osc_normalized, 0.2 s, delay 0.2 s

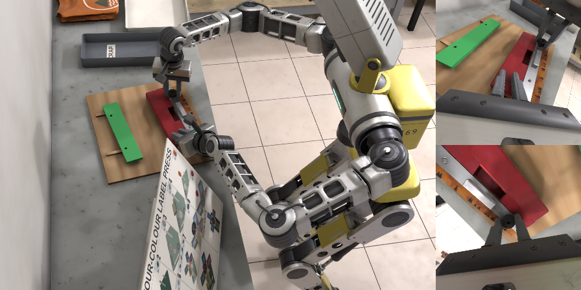R 517 -285 53, 0 0 -100, 97 -25 0, 27. L 515 -114 49, 46 -71 -53, -84 -54 0, 14. Base. Camera 616 981 1314, -13 -63 -77, -99 14 5

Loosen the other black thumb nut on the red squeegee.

[0.000, 0.000, 0.000, 0.000, 0.000, 0.645, 0.67, 0.000, 0.000, 0.000, 0.000, 0.000, 0.000, 0.74, 0.000, 0.000, 0.000]
